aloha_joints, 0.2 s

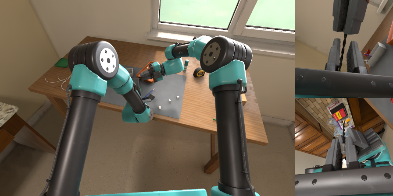R joints -4 56 72 59 75 164, 679 -10 154, -17 96 -23, -24 -27 -93, 11. L joints -20 61 118 4 -107 75, 657 28 139, 92 -15 37, 35 -16 -92, 16. Camera 48 -4 696, 66 -3 -75, -5 -100 0
[-0.357, 1.071, 2.060, 0.075, -1.866, 1.310, 0.17, -0.074, 0.974, 1.260, 1.035, 1.315, 2.866, 0.12]

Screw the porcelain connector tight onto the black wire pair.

[-0.363, 1.037, 2.083, 0.099, -1.781, 1.341, 0.17, -0.074, 0.977, 1.256, 1.033, 1.322, 2.455, 0.00]
